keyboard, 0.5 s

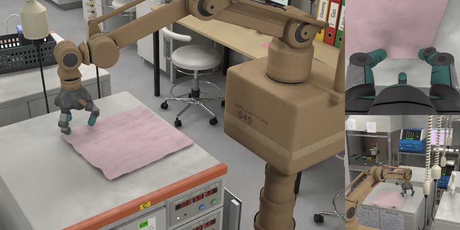R -299 764 1306, 0 100 0, -99 0 -15, 72, tips 0 -46 120, 40 23 120, -40 23 120. Camera 1957, 0 49 87, 100 0 0

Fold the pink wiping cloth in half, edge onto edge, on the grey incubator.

> a1 f8 x5 thumb 0 4 0 index -2 -2 0 middle 3 -3 0
